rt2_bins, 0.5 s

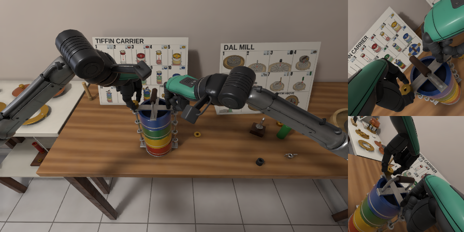R 471 11 212, 25 26 -93, 66 66 36, 0, tips 21 44 80, 17 50 125, 6 44 74, -10 40 66, -22 38 60. L 476 113 222, 1 -1 -100, -97 26 -1, 8, tips 17 -33 124, 15 -66 125, 7 -45 70, -9 -41 63, -21 -39 57. Base. Head 0 42. Camera 110 -1 543, 70 0 -72, 0 -100 0

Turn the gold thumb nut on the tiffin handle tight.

0 128 128 128 128 128 128 255 128 128 128 128 128 129 128 128 128 128 128 128 128 128 128 128 128 128 128 128 128 255 123 125 128 133 130 127 128 128 128 128 128 128 128 128 128 128 128 128 128 128
